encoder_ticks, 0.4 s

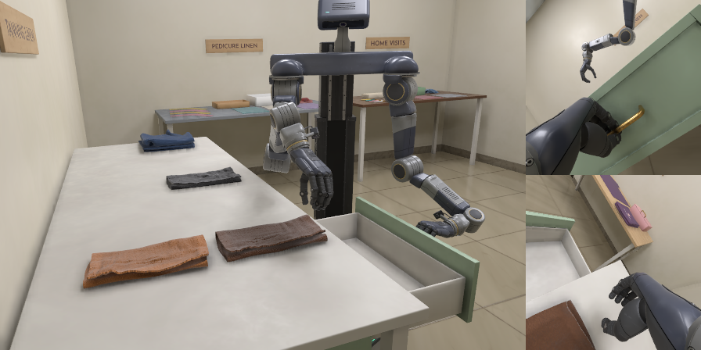R joints 8 54 -11 69 29 -88 -41, 646 -156 931, 11 -11 -99, 68 73 -1, 36, tips 15 21 124, 21 73 126, 4 72 125, -12 72 122, -28 75 109. L joints 56 12 -24 51 83 -98 -120, 400 193 675, 28 -65 -70, -25 66 -71, 0, tips 15 -40 123, 21 -49 125, 3 -46 123, -12 -50 121, -28 -53 109. Torso joints 539. Base. Camera 1637 -246 1301, -96 -4 -28, -3 100 -3
2142,2662,1919,2829,2378,1047,1582,36,15,21,124,21,73,126,4,72,125,-12,72,122,-28,75,109,2681,2187,1778,2632,2988,937,680,0,15,-40,123,21,-49,125,3,-46,123,-12,-50,121,-28,-53,109,539,0,0,2048

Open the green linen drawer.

2142,2661,1919,2830,2378,1046,1582,36,15,21,124,21,72,126,4,73,125,-13,72,122,-28,75,109,2690,2188,1781,2638,2983,928,690,0,20,-76,101,19,-29,114,5,-40,119,-12,-46,119,-27,-49,108,539,0,0,2048
